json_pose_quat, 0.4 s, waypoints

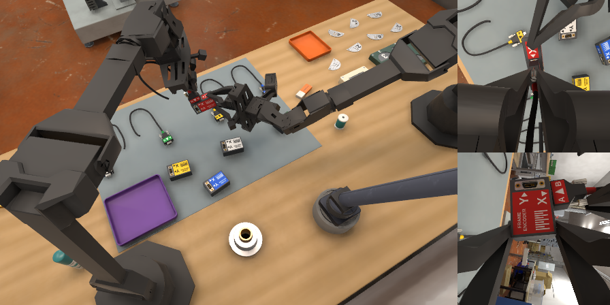R 366 131 138, 86 49 -15, 5 21 98, 39. L 379 175 196, 1 -20 -98, -91 41 -9, 6. Camera -88 302 678, 47 -21 -86, -48 -88 -5
{"right": {"position": [0.366, 0.131, 0.138], "rotation": [0.371, 0.331, 0.682, 0.536], "gripper": 0.039}, "left": {"position": [0.379, 0.175, 0.196], "rotation": [0.049, 0.538, -0.837, 0.087], "gripper": 0.006}}

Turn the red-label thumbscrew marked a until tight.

{"right": {"position": [0.365, 0.131, 0.138], "rotation": [0.370, 0.331, 0.682, 0.537], "gripper": 0.029}, "left": {"position": [0.377, 0.174, 0.196], "rotation": [0.041, 0.457, -0.884, 0.090], "gripper": 0.021}}
